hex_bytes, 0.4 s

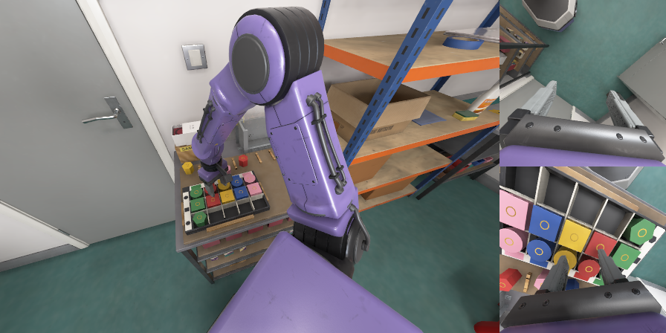R -125 524 385, 0 100 -1, -61 -1 -79, 56. L -548 280 -149, 0 100 0, -64 0 -77, 94. Base. Head -50 47. Camera 1380, 0 73 69, 100 0 0

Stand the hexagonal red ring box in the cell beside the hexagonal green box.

72436B7FA80E7EF76767E800800800800800800000800800800800800
